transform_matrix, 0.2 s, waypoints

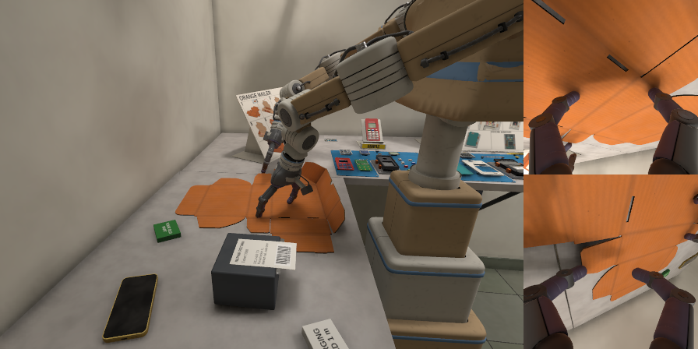R 495 -149 40, 31 50 -81, -12 86 49, 60, tips 0 -40 138, 0 37 137. L 441 69 17, 24 -25 -94, 71 70 -1, 98, tips 0 62 146, 0 -53 145. Base. Camera 414 800 412, 9 -92 -38, -100 -9 -1
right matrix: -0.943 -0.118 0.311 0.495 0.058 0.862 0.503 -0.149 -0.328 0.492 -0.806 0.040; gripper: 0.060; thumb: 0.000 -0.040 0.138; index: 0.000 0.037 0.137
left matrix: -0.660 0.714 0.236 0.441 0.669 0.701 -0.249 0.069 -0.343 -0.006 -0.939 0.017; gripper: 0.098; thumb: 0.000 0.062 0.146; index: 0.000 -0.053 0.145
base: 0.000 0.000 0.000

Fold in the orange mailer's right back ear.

right matrix: -0.944 -0.125 0.307 0.494 0.056 0.852 0.520 -0.141 -0.327 0.508 -0.797 0.047; gripper: 0.044; thumb: 0.000 -0.026 0.135
left matrix: -0.670 0.702 0.242 0.439 0.662 0.712 -0.234 0.068 -0.337 0.003 -0.942 0.006; gripper: 0.097; thumb: 0.000 0.056 0.147; index: 0.000 -0.056 0.147
base: 0.000 -0.001 0.000
